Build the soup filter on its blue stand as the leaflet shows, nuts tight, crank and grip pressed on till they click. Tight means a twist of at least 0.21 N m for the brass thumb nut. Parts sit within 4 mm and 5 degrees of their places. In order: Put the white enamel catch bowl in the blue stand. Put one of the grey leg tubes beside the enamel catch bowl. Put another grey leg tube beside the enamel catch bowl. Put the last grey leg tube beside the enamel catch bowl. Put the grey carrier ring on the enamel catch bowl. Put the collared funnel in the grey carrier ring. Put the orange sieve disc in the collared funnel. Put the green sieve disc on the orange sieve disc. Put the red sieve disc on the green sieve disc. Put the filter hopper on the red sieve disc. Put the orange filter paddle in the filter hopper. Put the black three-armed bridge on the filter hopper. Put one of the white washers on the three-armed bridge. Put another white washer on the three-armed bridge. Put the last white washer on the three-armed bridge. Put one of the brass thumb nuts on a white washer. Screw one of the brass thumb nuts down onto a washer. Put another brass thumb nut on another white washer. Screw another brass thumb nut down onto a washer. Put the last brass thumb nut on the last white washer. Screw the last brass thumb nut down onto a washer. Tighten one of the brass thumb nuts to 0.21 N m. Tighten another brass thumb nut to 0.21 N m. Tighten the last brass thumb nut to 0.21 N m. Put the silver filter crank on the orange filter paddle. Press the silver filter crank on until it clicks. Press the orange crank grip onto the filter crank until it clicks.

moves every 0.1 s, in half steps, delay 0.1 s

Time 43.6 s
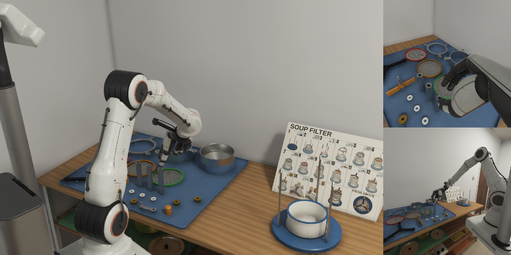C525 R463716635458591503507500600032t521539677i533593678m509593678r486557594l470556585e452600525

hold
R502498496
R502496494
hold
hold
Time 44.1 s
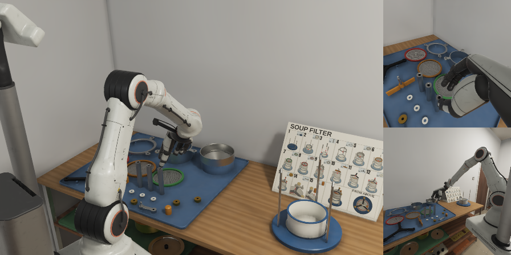C525 R464716635458591503508500600032t521539677i533593678m509593678r486557594l470556585e452600525

hold
R494508500
R487520501
R485534500
R487540499
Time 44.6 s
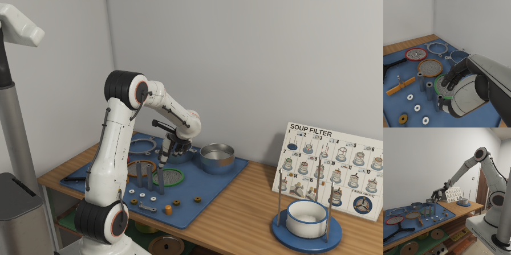C525 R462718635458591503507500600032t521539677i533593678m509593678r486557594l470556585e452601526

R493538497
R497530497
R501520498
R501512498
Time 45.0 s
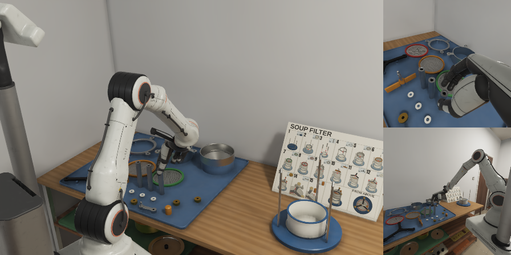C525 R460727635458591503507500600032t521539677i533593678m509593678r486557594l470556585e454603530

hold
R500500496
hold
hold
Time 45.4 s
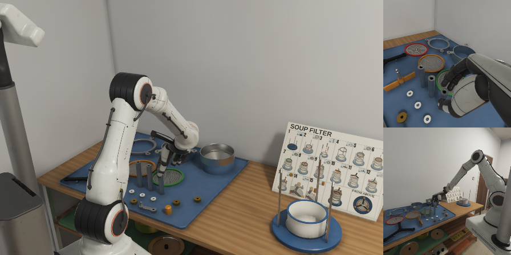C525 R461729635458591503507500600032t521539677i533593678m509593678r486557594l470556585e454604531

Rt500505500i500497500m500496500
Rt500507500i500495500m500494500
Ri500495500m500494500
Rt500505500i500495500m500494500
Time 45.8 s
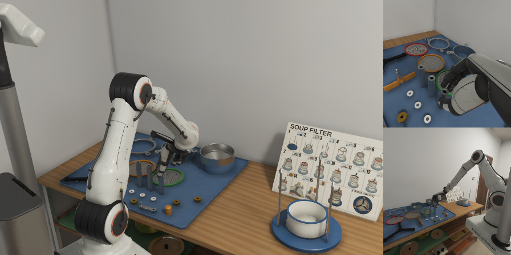C525 R461729635458591503508500600021t521545677i533589678m509588678r486557594l470556585e454604531

Rt500505500i500495500m500494500
Rt500505500i500495500m500494500
Rt500502499i500499499m500498499
Rt501507498i500497499m500497498r500501499l500500499
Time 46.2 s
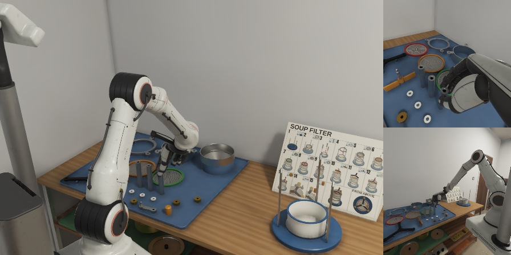C525 R461729635458591503508500600015t521547677i534585678m509583679r486557594l470556585e454604531

Rt501513496i499495498m500495497r500500496l500500496
Rt501516495i499493498m499493497r500500496l501500496
Rr500500496l501501496
Ri499492498m499492497r500500496l501501496
